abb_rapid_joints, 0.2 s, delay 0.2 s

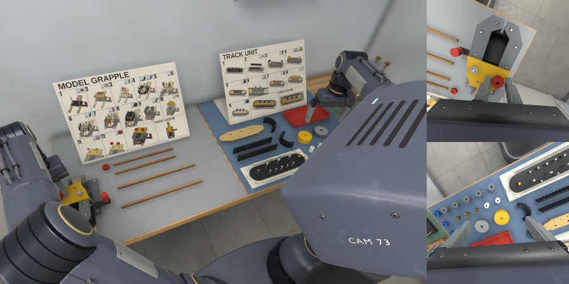R joints 0 12 -28 77 -12 83 -7, 410 -453 162, 0 0 -100, 34 94 0, 110. L joints 23 18 4 75 -20 81 -1, 450 444 128, 0 0 -100, -29 96 0, 29. Torso joints 411. Base. Camera -43 204 749, 61 -29 -73, -39 -92 4
T_ROB_R: MoveAbsJ [-0.2,12.2,-28.3,76.6,-11.9,83.4,-6.7], vmax, fine, tool0;
T_ROB_R: g_MoveTo 110.0;
T_ROB_L: MoveAbsJ [23.1,17.6,3.5,74.5,-20.1,81.1,-1.1], vmax, fine, tool0;
T_ROB_L: g_MoveTo 29.0;
Set_torso [411.5];
Set_base [0.0,0.0,0.0];

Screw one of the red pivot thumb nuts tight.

T_ROB_R: MoveAbsJ [-0.2,12.1,-28.3,76.4,-11.9,83.5,-6.7], vmax, fine, tool0;
T_ROB_L: MoveAbsJ [19.3,17.6,-1.4,74.4,-18.6,81.1,51.7], vmax, fine, tool0;
Set_torso [410.6];
Set_base [0.0,-0.1,0.0];
